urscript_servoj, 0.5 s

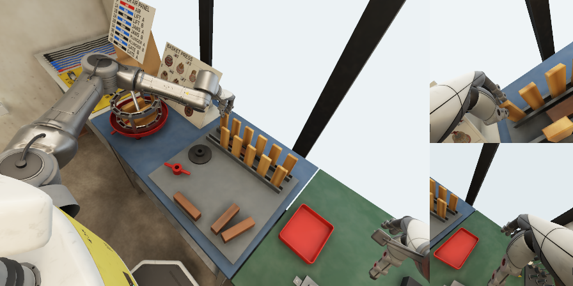R joints 69 95 -53 112 -96 67 -141, 558 -361 305, 0 0 -100, 100 0 0, 104, tips 9 -10 133, 25 112 135, 7 113 135, -11 113 131. L joints 74 63 -82 100 54 -57 69, 753 282 145, -1 0 -100, -100 -5 1, 7, tips 16 -37 135, 27 -60 136, 6 -61 135, -11 -44 68. Torso joints 747. Base. Camera 211 -175 782, 47 44 -77, 71 -70 3
servoj([1.2002, 1.6584, -0.9261, 1.9535, -1.6789, 1.1706, -2.4569]) # right
rq_move(0) # right
set_thumb([0.009, -0.010, 0.133]) # right
set_index([0.025, 0.112, 0.135]) # right
set_middle([0.007, 0.113, 0.135]) # right
set_ring([-0.011, 0.113, 0.131]) # right
servoj([1.2913, 1.0983, -1.4291, 1.7370, 0.9344, -0.9926, 1.2089]) # left
rq_move(238) # left
set_thumb([0.016, -0.037, 0.135]) # left
set_index([0.027, -0.060, 0.136]) # left
set_middle([0.006, -0.061, 0.135]) # left
set_ring([-0.011, -0.044, 0.068]) # left
set_torso([0.747])
set_base([0.000, 0.000, 0.0000])

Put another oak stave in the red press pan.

servoj([1.1968, 1.6596, -0.9275, 1.9578, -1.6825, 1.1661, -2.4532]) # right
servoj([1.3648, 1.1642, -1.4026, 1.7811, 1.0330, -1.0519, 1.1677]) # left
rq_move(255) # left
set_thumb([0.018, -0.056, 0.128]) # left
set_index([0.023, -0.049, 0.132]) # left
set_middle([0.006, -0.054, 0.132]) # left
set_ring([-0.011, -0.045, 0.062]) # left
set_torso([0.749])
set_base([0.000, 0.000, 0.0001])
